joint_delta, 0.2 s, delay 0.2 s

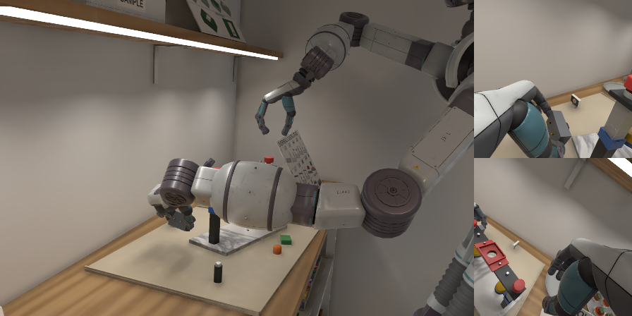R joints 125 29 -114 121 62 -72 99, 617 17 1142, 0 0 -100, 100 -1 0, 44, tips 21 26 153, 34 90 155, 9 90 155. L joints 47 41 -18 64 91 -65 -18, 786 397 923, -9 -59 -80, -96 27 -9, 35, tips 21 -20 153, 22 -95 155, 9 -56 79. Torso joints 545. Base. Camera 303 1468 1327, 28 -94 -19, -95 -30 5

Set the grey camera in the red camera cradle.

R500501500501500500500501t500500500i500500500m500500500 L602463431468444438405485t501485498i502515498m500500500 B500500500
